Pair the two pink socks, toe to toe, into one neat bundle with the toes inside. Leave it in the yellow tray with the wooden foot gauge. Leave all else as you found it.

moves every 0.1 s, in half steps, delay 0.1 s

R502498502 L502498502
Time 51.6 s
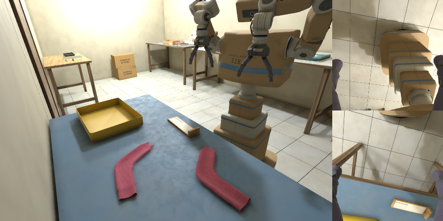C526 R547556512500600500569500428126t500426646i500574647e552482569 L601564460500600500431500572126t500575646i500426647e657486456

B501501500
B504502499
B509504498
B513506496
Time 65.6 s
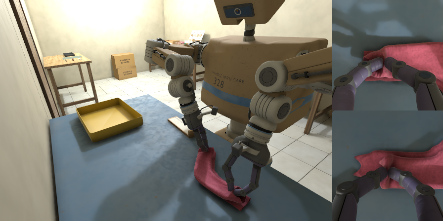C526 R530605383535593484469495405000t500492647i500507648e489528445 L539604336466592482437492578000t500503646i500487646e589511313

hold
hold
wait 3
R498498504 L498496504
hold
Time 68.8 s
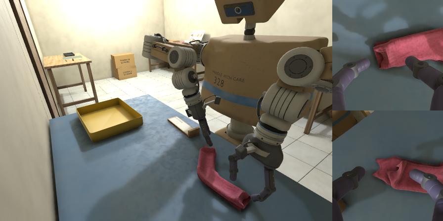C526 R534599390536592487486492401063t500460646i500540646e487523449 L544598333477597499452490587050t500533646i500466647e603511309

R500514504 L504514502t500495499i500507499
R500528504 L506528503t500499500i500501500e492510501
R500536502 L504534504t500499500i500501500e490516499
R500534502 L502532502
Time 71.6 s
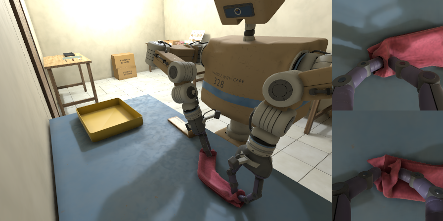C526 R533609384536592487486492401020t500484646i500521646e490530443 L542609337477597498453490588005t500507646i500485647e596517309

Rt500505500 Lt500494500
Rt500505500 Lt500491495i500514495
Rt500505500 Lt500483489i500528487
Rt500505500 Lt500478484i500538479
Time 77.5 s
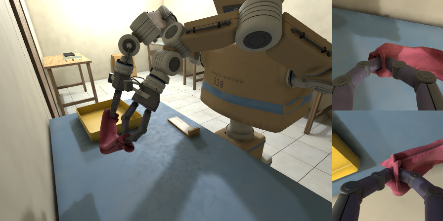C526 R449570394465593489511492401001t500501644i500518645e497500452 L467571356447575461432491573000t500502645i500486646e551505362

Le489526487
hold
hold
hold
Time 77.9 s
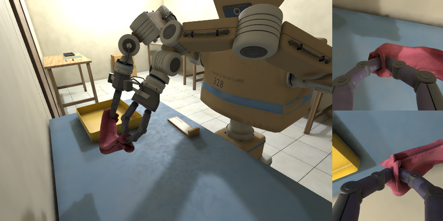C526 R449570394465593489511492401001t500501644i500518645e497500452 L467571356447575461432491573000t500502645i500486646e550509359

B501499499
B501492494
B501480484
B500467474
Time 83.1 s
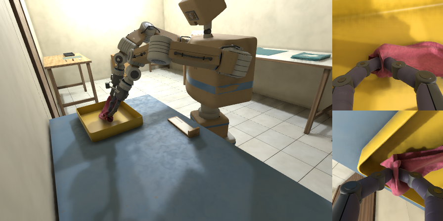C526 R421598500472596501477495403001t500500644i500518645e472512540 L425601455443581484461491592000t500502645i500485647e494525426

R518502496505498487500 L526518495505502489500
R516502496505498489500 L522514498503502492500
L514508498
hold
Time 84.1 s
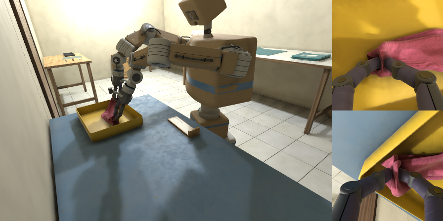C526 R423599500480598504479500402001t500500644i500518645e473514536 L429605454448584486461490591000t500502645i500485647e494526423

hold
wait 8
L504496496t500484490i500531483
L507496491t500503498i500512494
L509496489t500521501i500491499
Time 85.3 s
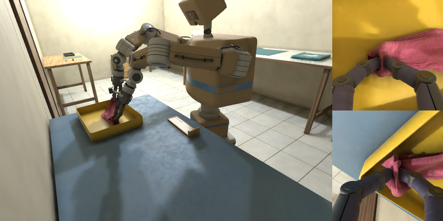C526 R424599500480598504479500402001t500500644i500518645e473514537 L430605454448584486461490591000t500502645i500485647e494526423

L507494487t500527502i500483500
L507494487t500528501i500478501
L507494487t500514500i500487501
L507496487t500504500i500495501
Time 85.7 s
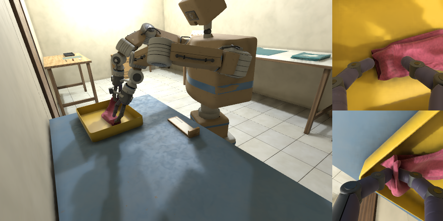C526 R424599500480598504479500402001t500500644i500518645e473514537 L431605452448584487461490592044t500531646i500471646e494525420

L507494489
L507482491i500501500
L509464491
L514442484502500496500
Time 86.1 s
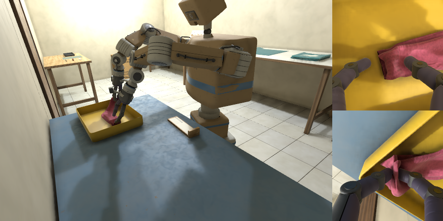C526 R424599500480598504479500402001t500500644i500518645e473514537 L432602449448584487461490592046t500532646i500468647e495524418

L525426475503500492500e521442474
L552436460504500483500e532428460
L579458447505500473500e539434448
L592472440506502467500e544444439
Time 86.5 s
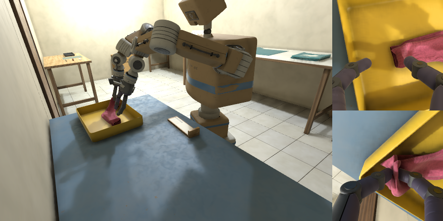C526 R424599500480598504479500402001t500500644i500518645e473514537 L440590443455588489460491591046t500531646i500469646e499512411

R502498502 L596480439508502465500e543460435
L596482439508502463500
L594482441508500465500e540482441
L590484444508500465500e543478451
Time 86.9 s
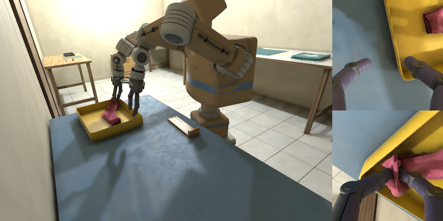C526 R424599500480598505479500402001t500500644i500518645e473514537 L460586430477597495460495592046t500531646i500469646e509503397

L587484446506502467500
L570486458505502473500
L549490471504500479500
L527494485
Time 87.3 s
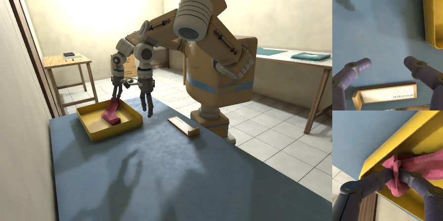C526 R424599500480598505479500402001t500500644i500518645e473514537 L477583420498600500460499592046t500531646i500469646e519499386

hold
L504498502500500498500
hold
R502496504
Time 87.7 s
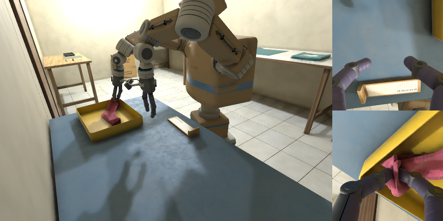C526 R424599500480598505479500402001t500500644i500518645e473514537 L478583419500600500460499592046t500531646i500469646e520499385

R503496510500502500500 B500501501
R504498518 B500502504
R503498524500504500500 B501504507
R503498532500504500500 B501506510
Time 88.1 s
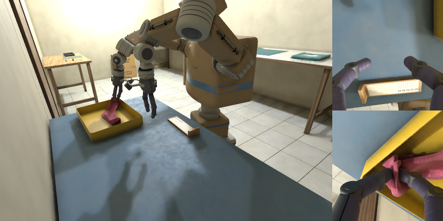C526 R424599500480598505478500402001t500500644i500518645e473513537 L479583418500600500459500591046t500531646i500469646e520499385

R503498542500506500500 B501507513
R505496548500506500500 B501508516
R504496556500508500500 B501510518
R505498562500508500500 B501511520
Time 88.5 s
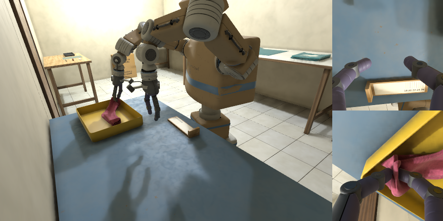C526 R424599500480598504478500402001t500500644i500518645e469512539 L482583411500600500456500590046t500531646i500469646e524499380

R505498566500508500500 B502512521
R505498568500508500500 B502512522
R504498572502510500500 B502513524
R504498572502510498500 B501513524
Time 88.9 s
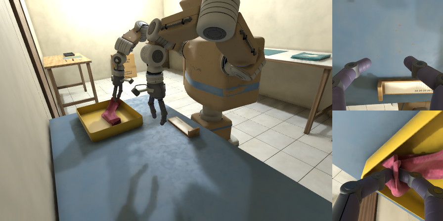C526 R424599501479598504479500402001t500500644i500518645e465510541 L488583402500600500450500587046t500531646i500469646e532499373

R504496570500510498500 B501513523
R505496568500510500500 B501512522
R505498566500510500500 B502511522
R503498562500508500500 B502511521
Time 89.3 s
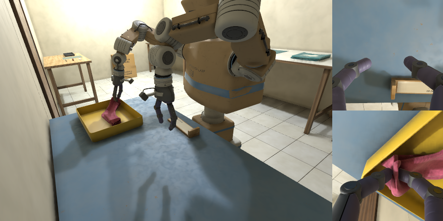C526 R424599501480598505478500402001t500500644i500518645e461509542 L495583392500600500445499583046t500531646i500469646e541499367

R502498556502508500500 B501511519
R503496548502506500500 B501509516
R505496544500506500500e505494530 B501508514
R502498536500504500500e505496524 B501506511
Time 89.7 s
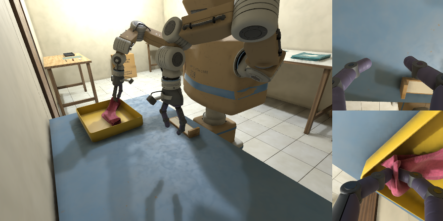C526 R424599500480598505478500402001t500500644i500518645e459509542 L502583384500600500440500580046t500531646i500469646e550499360

R503498524500504500500 B501504508
R502498516 B500503505
hold
hold
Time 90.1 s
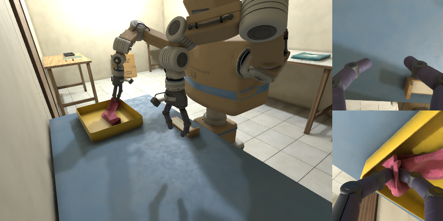C526 R424599500480598505478500402001t500500644i500518645e459509542 L504583381500600500438500579046t500531646i500469646e552500359

hold
hold
R499494492504496500500 L502496500
R494490483510490499500 L502492500e501490508
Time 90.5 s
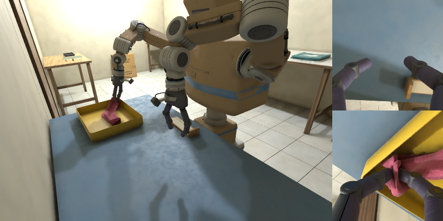C526 R424599500480598505478500402001t500500644i500518645e459509542 L504583382500600500438500579046t500531646i500469646e552500359

R489488471516484498500 L502488500e501486512
R486488463522478498500 L504488502e501486510
R487496459522474500500
R489504459520472500500 L502498500
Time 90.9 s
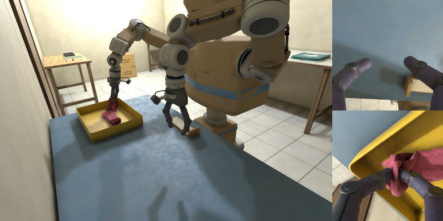C526 R421597494480597515492513401001t500500644i500518645e459508530 L504581382500600500438500579046t500531646i500469646e553497361

R492514461516472500500 L502502500
R492518463514474502500 L502504502
R495516470512478501500 L502506502
R496510478508484501500 L502504502
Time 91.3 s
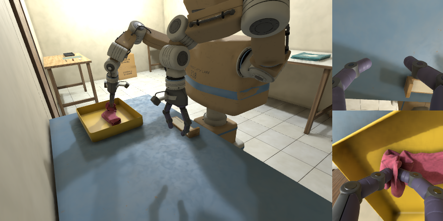C526 R418601485476595523512526404001t500500644i500518645e461511511 L504583381500600500438500579046t500531646i500469646e553497360

R499506490504490502500
hold
hold
hold
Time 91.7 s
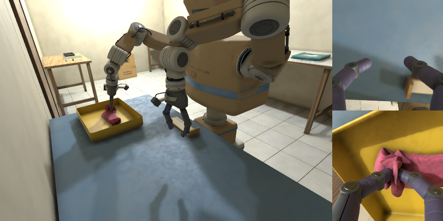C526 R418602484475594523516528405001t500500644i500518645e462512509 L504583381500600500438500579046t500531646i500469646e553497360

R502496496498500500500t500519488
R503498490496498498500t500510493i500477490
R505498487494496499500t500492500i500491498 L502498502
R505498487492496499500t500480502i500502501
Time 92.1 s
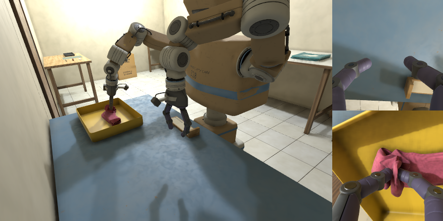C526 R418602482475594521517526405001t500499644i500517645e462512509 L504583381500600500438500579046t500531646i500469646e553497360

R504498483492496499500t500479502i500505502
R504498477490496497500t500482502i500508503
R505498471488494497500t500494500i500504501
R506498465486492498500e492514505
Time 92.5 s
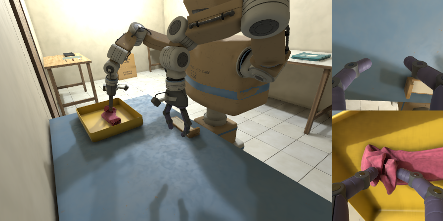C526 R418602477476596514520519404027t500477646i500521647e461512510 L504583381500600500438500579046t500531646i500469646e553498360

R506500463485490496500t500502500
R504500463485490496500
R506498463484492498500
R506494463484492498500
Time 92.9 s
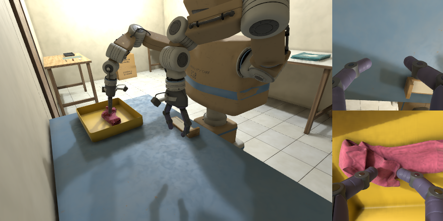C526 R419602469478598503527509404026t500478646i500521646e460514512 L504583381500600500438500579046t500531646i500469646e553498360

R506478465488494497500
R506458467490494497500
R507450473
R506454483
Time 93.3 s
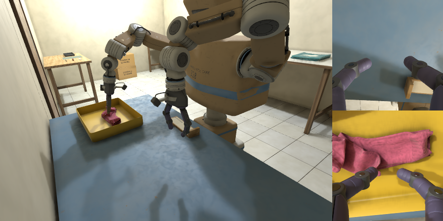C526 R420597461480598494532500405026t500478646i500521646e460513512 L504583381500600500438500579046t500531646i500469646e553498360

R505474493
R502488500
hold
hold
R502498518500504500500t500505500i500495500
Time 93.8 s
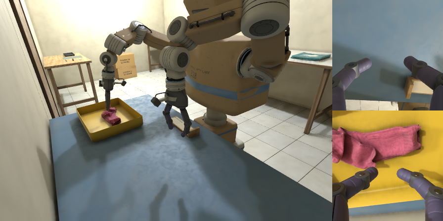C526 R421592459480598493532500405026t500478646i500521646e462511510 L504583381500600500438500579046t500531646i500469646e553498360

R498500536500508500500
R494502557500512500500t500505500
R492506575500514500500t500505500i500495500
R489506588500518500500t500505500i500495500
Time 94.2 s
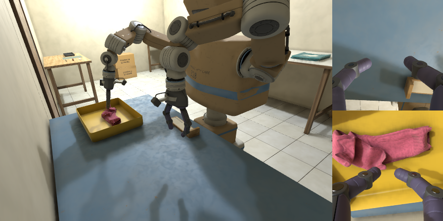C526 R420593466480598495527500404017t500483646i500517646e460510516 L504583381500600500438500579046t500531646i500469646e553498360

R490506594500520500500t500505500e491498567
R492506589500520500500t500501500i500499500
R493504581500518500500t500506498i500491497
R493502563500514500500t500501500i500498500
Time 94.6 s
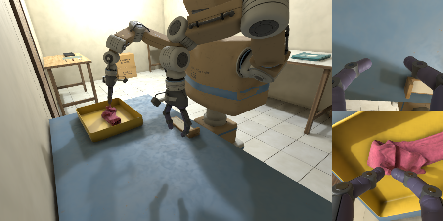C526 R417595485479598497514500401008t500488646i500512646e458510532 L504583382500600500438500579046t500531646i500469646e553498360

R495502545502510500500t500505498i500493497
R498500522t500499501i500502501
R503498508
hold
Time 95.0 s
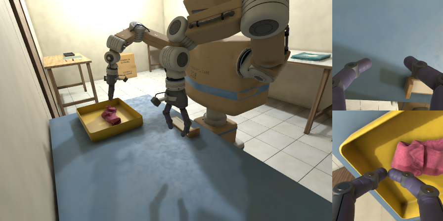C526 R416596494479598499506500400000t500491645i500507645e458511539 L504583382500600500438500579046t500531646i500469646e553498360

Ri500501501
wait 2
R502498500
R502498498
hold
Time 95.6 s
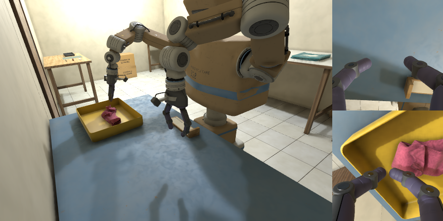C526 R416596494479598499506500400003t500490646i500510646e458511539 L504583382500600500438500579046t500531646i500469646e553498360

hold
hold
R502514498500498500500
R501530492500496500500
R502534484498496500500
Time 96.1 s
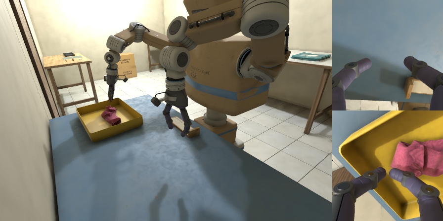C526 R416597494479598499507500400003t500490646i500510646e457511538 L504583382500600500438500579046t500531646i500469646e553498360

R503528475498496500500
R505516469
R506506465
R508500463
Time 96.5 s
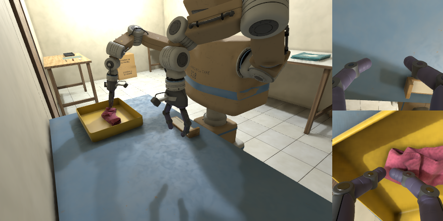C526 R416603489480598498510500400003t500490646i500510646e456515535 L504583382500600500438500579046t500531646i500469646e553498360

R508498463
R506498465
R506498465500498500500
R508498465e506498461
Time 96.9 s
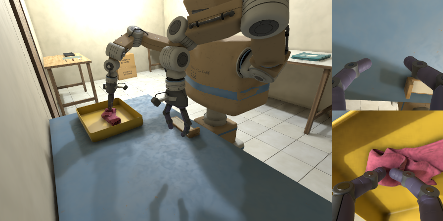C526 R417604481479598498510500400003t500490646i500510646e456516528 L504583382500600500438500579046t500531646i500469646e553498360

R508498465
R508496465
R508494465
R506478467500498502500
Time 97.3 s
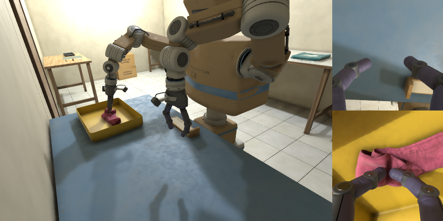C526 R418604474480598498511500401003t500490646i500510646e457516520 L504583381500600500438500579046t500531646i500469646e553498360

R507460469
R506450477
R506452485
R504468496
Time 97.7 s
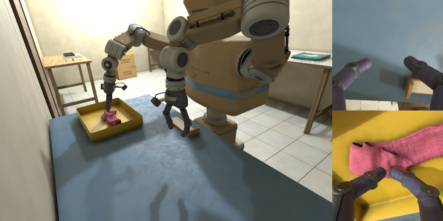C526 R419596467479598498511500401003t500490646i500510646e460512514 L504583381500600500438500579046t500531646i500469646e553498360

hold
R502498502
hold
R504498500t500494500i500506500
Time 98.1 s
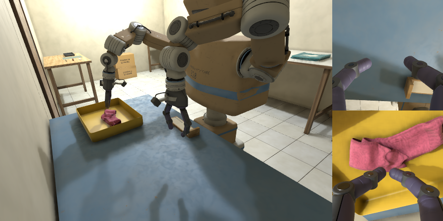C526 R419594466479598498511500401003t500490646i500510646e461511513 L504583381500600500438500579046t500531646i500469646e553498360

R507498493500494500500t500482500i500518500
R512498483502486500500t500480500i500520500
R519498470506478499500i500516500
R525498457506472499500
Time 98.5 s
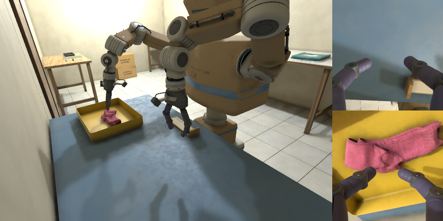C526 R421594463479598498518501402036t500472646i500525647e461511512 L504583381500600500438500579046t500531646i500469646e553498360

R531498448506468499500
R531498448508466499500
R531500450508466499500
R529500455506468501500
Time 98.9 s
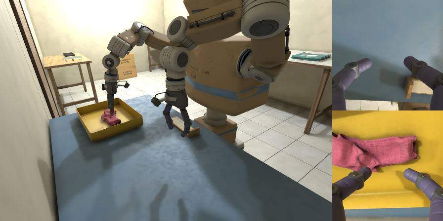C526 R427594452481598499541507409045t500469646i500531647e465512502 L504583381500600500438500579046t500531646i500469646e553498360

R522500465504476502500
R516498476502484500500
R509498491502492500500
hold
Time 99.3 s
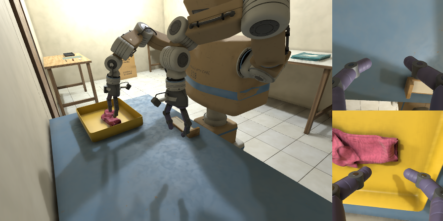C526 R431594445480598499555510417045t500469646i500531647e470513494 L504583381500600500438500579046t500531646i500469646e553498360

R502498504
R502498504498500500500
hold
hold
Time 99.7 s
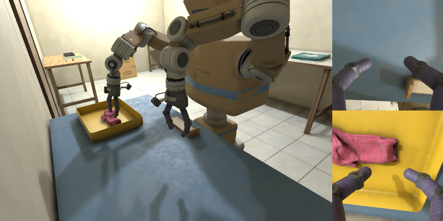C526 R431594445480598498555510417045t500469646i500531647e470513494 L504583381500600500438500579046t500531646i500469646e553498360

hold
hold
R500498504
R501498506
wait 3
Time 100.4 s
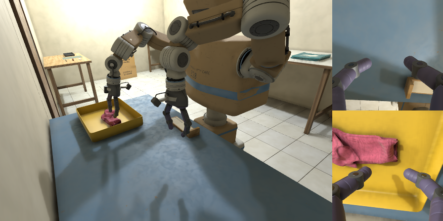C526 R431595445480598498555510417045t500469646i500531647e470513494 L504583381500600500438500579046t500531646i500469646e553498360

R485498510498496498500t500512500i500488500
R468502516496490498500
R456504519496488496500t500512500i500488500
R450504520494488497500i500488500
